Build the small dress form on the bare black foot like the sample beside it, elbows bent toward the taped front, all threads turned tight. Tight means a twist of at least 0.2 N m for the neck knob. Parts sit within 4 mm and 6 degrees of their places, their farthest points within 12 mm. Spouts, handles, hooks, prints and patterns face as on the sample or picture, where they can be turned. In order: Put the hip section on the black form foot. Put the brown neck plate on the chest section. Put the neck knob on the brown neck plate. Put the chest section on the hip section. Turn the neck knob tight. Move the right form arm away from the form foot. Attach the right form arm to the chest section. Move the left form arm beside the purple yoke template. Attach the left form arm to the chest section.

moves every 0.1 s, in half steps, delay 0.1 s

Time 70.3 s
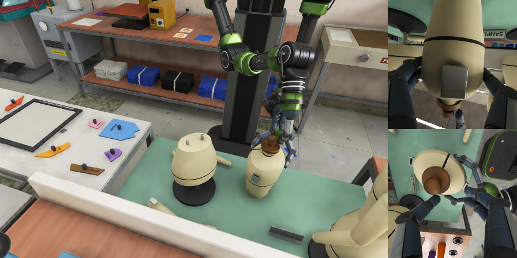C541 R567621385500600501509499600045t500468646i512531647m488530647e543598477 L564648385445536425581500441099t500558645i512443647m488441646e624632512

R454498472
R469498485
hold
hold
hold
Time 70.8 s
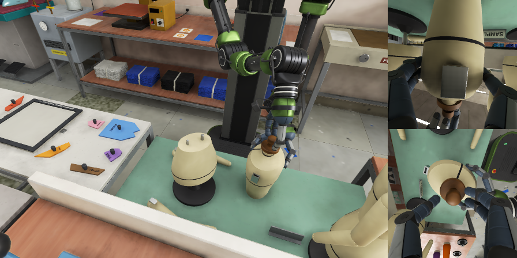C541 R560621379501600501509499600045t500468645i512531647m488531647e539595474 L564648385445536425581500441099t500558645i512443647m488441646e624632512

Rt500505500i500495500m500495500
Rt500512500i500488500m500488500
Ri500488500m500488500
Rt500512500i500488500m500487500
Rt500504499i500496499m500496499
Rt500513495i500489496m500490496
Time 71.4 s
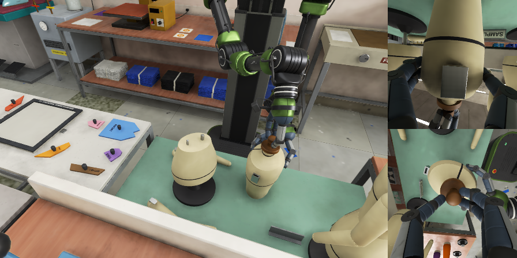C541 R560621379501600500509499600023t500480645i512520647m488520647e539595474 L564648385445536425581500441099t500558645i512443647m488441646e624632512

Rt500524487i500480491m500481491
Rt500530483i500475489m500476489 Lt500461497i500531500m500533500
hold
Rt500529484i500474488m500475489
hold
hold
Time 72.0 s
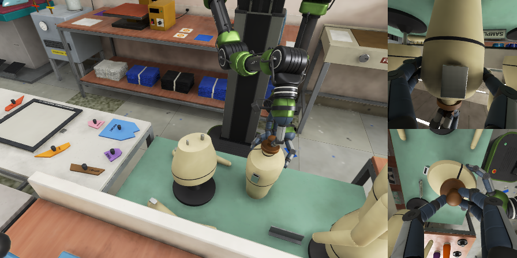C541 R560621379501600501509499600018t500483644i512519646m488517646e539595474 L564648385445536425581500441099t500558645i512443647m488441646e624632512

hold
hold
R500496500
hold
R500494500
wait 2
R499494502498520499500
R499494502498538499500
R499494502500554500500
R499494502500560500500
R499494502499562502500
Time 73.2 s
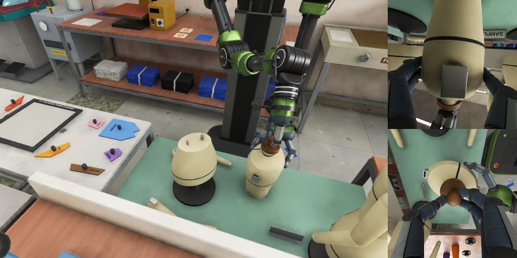C541 R560621379501600501525499597018t500483644i512519646m488517646e541594474 L564648385445536425581500441099t500558645i512443647m488441646e624632512

R498494501499562502500
R498496501499560502500
R498496501500560500500
R499494502500562500500
R499494502500562500500
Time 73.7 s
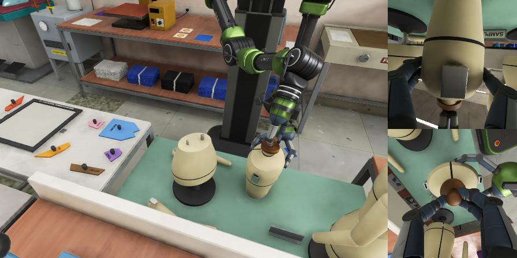C541 R560621379501600501564499577018t500483644i512519646m488517646e544589471 L564648385445536425581500441099t500558645i512443647m488441646e624632512

R499494502499562502500
R499494502499562502500
R499494502499562502500
R499494504500558500500
R499494504500542500500
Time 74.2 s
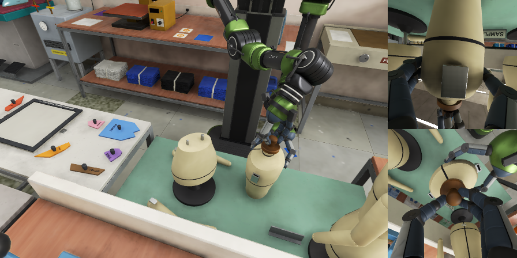C541 R560621379501600500590499543018t500483644i512519646m488517646e547580466 L564648385444536425580500441099t500558645i512443647m488441646e624632512

hold
hold
hold
hold
Rt500522490i500479492m500481493
R499492502t500508497i500493498m500493498
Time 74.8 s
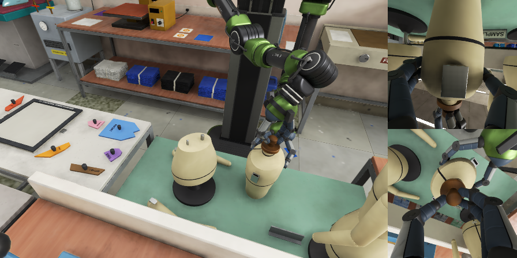C541 R560621379501600500597499526018t500483644i512519646m488517646e548575464 L564648385444536425580500440099t500558645i512443647m488441646e624632512

Rt500499500i500501500m500501500
R499492502t500498500i500502500m500502500
Rt500498500i500504500m500503500
Rt500497500i500504500m500504500
Rt500490500i500508500m500509500
Rt500491501m500509500
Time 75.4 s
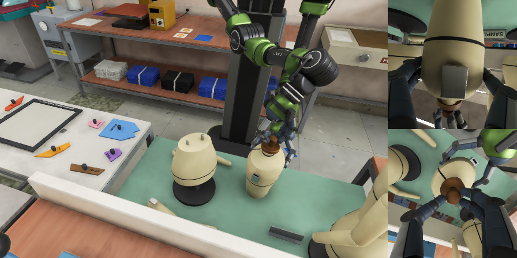C541 R560620379501600500597499526027t500478644i512523646m488521646e548574464 L564648385445536425581500441099t500558645i512443647m488441646e624632512

hold
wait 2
Rt500499500
R499500504
hold
hold
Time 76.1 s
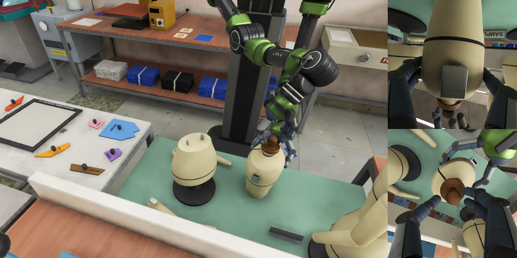C541 R560620379501600500597499526042t500470645i512529647m488529646e548574464 L564648385445536425581500441099t500558645i512443647m488441646e624632512

R498500501
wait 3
R499498504500468500500t500498500i500502500m500502500
R499498504500434500500
R499500504498406499500
R497500503498398499500
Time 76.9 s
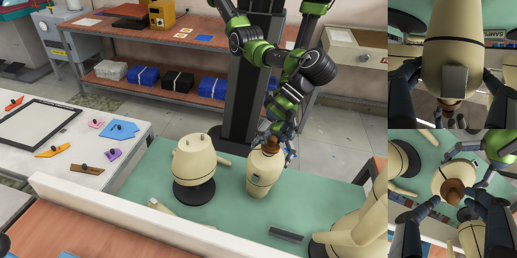C541 R560621379501600501592499539045t500468645i512530647m488530646e547578466 L564648385445536425581500441099t500558645i512443647m488441646e624632512

R498500501498396499500
R498498501498394499500
R498498501498394499500
R498498501498400499500
R498500499498428501500
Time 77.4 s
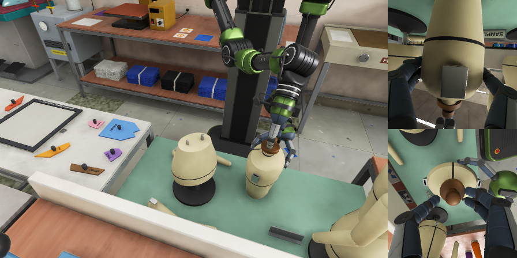C541 R560621379501600501542499591046t500468645i512531647m488531646e542592473 L564648385445536425581500441099t500558645i512443647m488441646e624632512

R501502498
hold
hold
hold
hold
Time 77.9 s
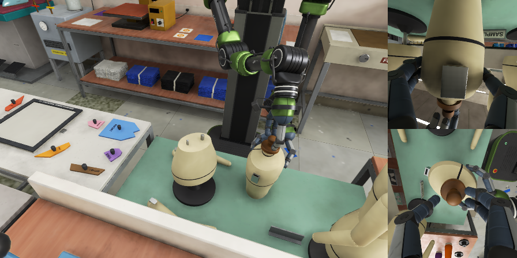C541 R560621378500600500511500599046t500468645i512531647m488531646e540595474 L564648385445536425581500441099t500558645i512443647m488441646e624632512

Rt500508500i500492500m500492500
Rt500512500i500488500m500488500
Rt500512500i500488500m500488500
Rt500511500i500488500m500488500
Rt500508497i500494498m500494498
Rt500516493i500487495m500487495
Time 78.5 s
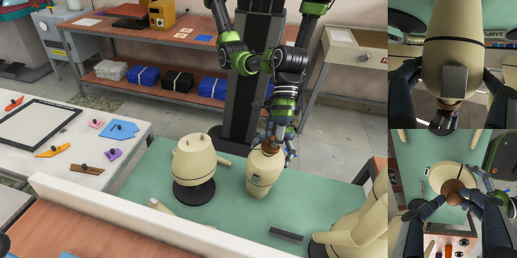C541 R560621379500600500511500599023t500480645i512520647m488520647e540595474 L564648385445536425581500441099t500558645i512443647m488441647e624632512

Rt500527485i500478490m500478490
Rt500529483i500476489m500476489
Rt500529484i500475489m500475489
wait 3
R500496500
R502494501
hold
R502494501
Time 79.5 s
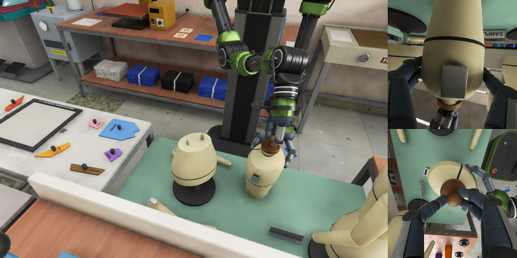C541 R560621378500600501512499599018t500483643i512518646m488518646e540595474 L564648385445536425581500441099t500558645i512443647m488441647e624632512

hold
R500494500
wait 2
R500494500498518499500
R500494500498538499500
R500494500498554499500
R500494500498560499500
R500494500498562501500
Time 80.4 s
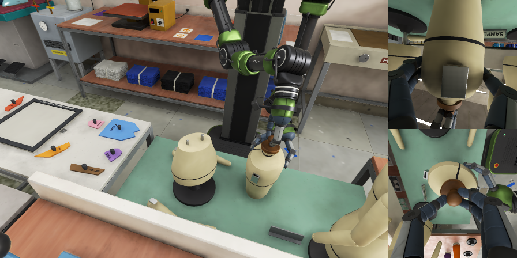C541 R560621378500600501527499596018t500484643i512518646m488518646e541594473 L564648385445536425580500441099t500558645i512443647m488441647e624632512

R500494500498562501500
R500494500498552501500
R500494500498540499500
R502494501498530499500
R499498502500490500500 L499498502500500500500
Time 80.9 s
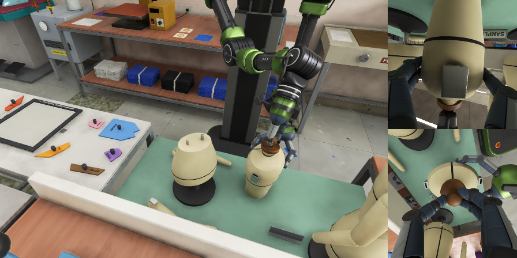C541 R560621379500600500560500580018t500484643i512518646m488518646e544589471 L564648385444536425580500440099t500558645i512443647m488441647e624632512

hold
hold
hold
hold
R499500502t500515494i500486495m500486495
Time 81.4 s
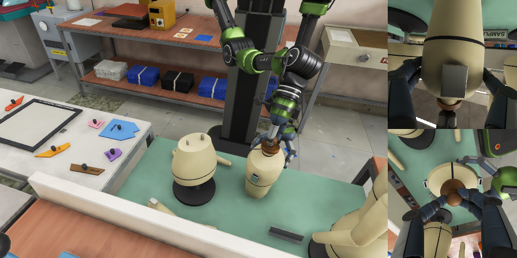C541 R560621378500600501556499583018t500483643i512518646m488518646e544590472 L564648385444536426580501440099t500558645i512443647m488441647e624632512

R499502502t500501500i500499500m500499500
Rt500499500i500501500m500501500
R499500504t500498500i500503500m500503500 L499500502
R494482507t500497500i500503500m500503500
R485466515497500497500t500491500i500509500m500508500
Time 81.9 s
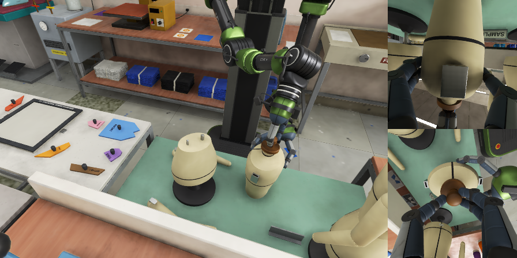C541 R560621378500600500556500583022t500481644i512520646m488520646e544590472 L564648385444536425580501440099t500558645i512443647m488441647e624632512

R463474533495498490500t500486501i500512500m500511500
R439502553490498485500t500489501i500510500
R420538569489496480500
R414560575487496480500i500502500 L499496502
R414572575487494480500 L496476501
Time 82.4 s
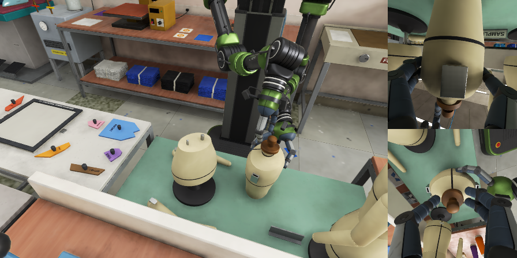C541 R552620385507600496555500583047t500468645i512532646m488531646e537600478 L564648385444536425580500440099t500558645i512443647m488441647e624632512

R414576575487496480500 L490450499498500499500
R414578575487496480500 L473414494496502499500
R415578578488496478500 L457388490494504498500
R415578578487494480500 L442372485494508498500
R416578576487494480500 L432370483495508496500
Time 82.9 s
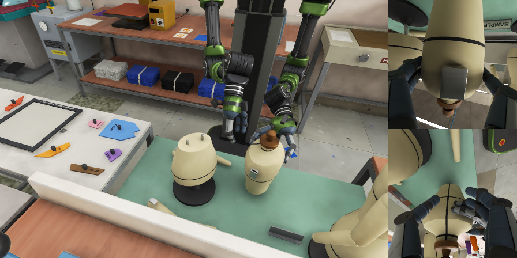C541 R535635400522597487553500585048t500468645i512532646m488532646e524620499 L561638384444536426580499439099t500558645i512443647m488441647e623632509

R416578574487496480500 L429370480494510498500
R420582569489496480500 L426372481494510498500
R435590559488496482500 L428374484494512498500
R454598545490496485500 L429372486494514498500
R477590529 L432370489494516500500
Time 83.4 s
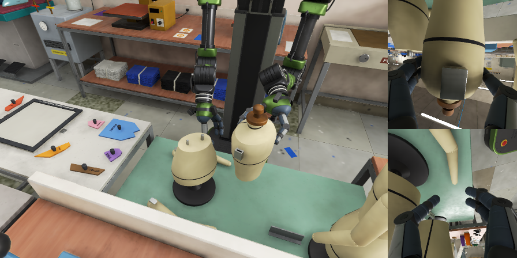C541 R519652414536591480549500587048t500468645i512532646m488532646e516629522 L546613380440535428575496434099t500558645i512442647m488441647e612630495

R492574514 L431370493495518503500
R501546504 L430372497497522503500
L425376501497524503500
L412390510499528504500
L398408516500530506500
